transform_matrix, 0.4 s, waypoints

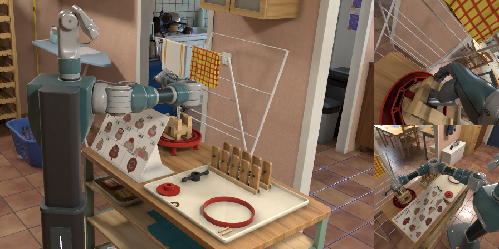R 659 -397 161, -4 -4 -100, 61 -79 0, 19, tips 16 30 125, 24 64 125, 6 63 125, -10 43 56, -22 42 51. Base. Camera -1501 -371 903, 94 -3 -35, -1 -100 5
matrix: 0.790 0.612 -0.039 0.659 0.611 -0.791 -0.035 -0.397 -0.052 0.004 -0.999 0.161; gripper: 0.019; thumb: 0.016 0.030 0.125; index: 0.024 0.064 0.125; middle: 0.006 0.063 0.125; ring: -0.010 0.043 0.056; little: -0.022 0.042 0.051
base: 0.000 0.000 0.000

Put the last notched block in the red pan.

matrix: 0.791 0.611 -0.040 0.658 0.610 -0.792 -0.035 -0.397 -0.053 0.004 -0.999 0.153; gripper: 0.004; thumb: 0.017 0.049 0.118; index: 0.023 0.056 0.122; middle: 0.006 0.052 0.120
